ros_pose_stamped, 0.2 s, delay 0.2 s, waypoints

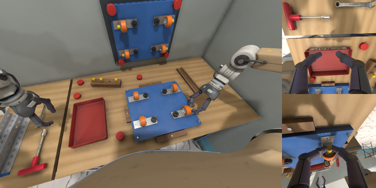R 273 -351 60, -22 57 -79, -97 -3 25, 10, tips 0 -12 144, 0 15 146. L 359 312 139, 2 1 -100, 100 2 2, 37, tips 0 27 146, 0 -27 147. Base. Camera 90 -22 552, 56 -14 -81, -25 -97 0
right_pose: {position: {x: 0.2729, y: -0.3514, z: 0.0600}, orientation: {x: -0.654, y: 0.685, z: 0.298, w: 0.121}}
right_gripper: {position: 0.0095}
right_thumb: {thumb_x: 0.0000, thumb_y: -0.0116, thumb_z: 0.1441}
right_index: {index_x: 0.0000, index_y: 0.0145, index_z: 0.1460}
left_pose: {position: {x: 0.3590, y: 0.3116, z: 0.1386}, orientation: {x: 0.700, y: 0.714, z: 0.010, w: 0.006}}
left_gripper: {position: 0.0375}
left_thumb: {thumb_x: 0.0000, thumb_y: 0.0269, thumb_z: 0.1463}
left_index: {index_x: 0.0000, index_y: -0.0272, index_z: 0.1467}
base: {forward: 0.0000, left: 0.0000, turn_left: 0.000}

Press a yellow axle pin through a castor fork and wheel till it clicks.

right_pose: {position: {x: 0.2765, y: -0.3575, z: 0.0750}, orientation: {x: -0.654, y: 0.683, z: 0.301, w: 0.123}}
right_gripper: {position: 0.0218}
right_thumb: {thumb_x: 0.0000, thumb_y: -0.0194, thumb_z: 0.1450}
right_index: {index_x: 0.0000, index_y: 0.0214, index_z: 0.1466}
left_pose: {position: {x: 0.4195, y: 0.2654, z: 0.1286}, orientation: {x: 0.808, y: 0.576, z: 0.107, w: 0.058}}
left_gripper: {position: 0.0022}
left_thumb: {thumb_x: 0.0000, thumb_y: 0.0134, thumb_z: 0.1430}
left_index: {index_x: 0.0000, index_y: -0.0091, index_z: 0.1415}
base: {forward: 0.0002, left: 0.0004, turn_left: -0.001}
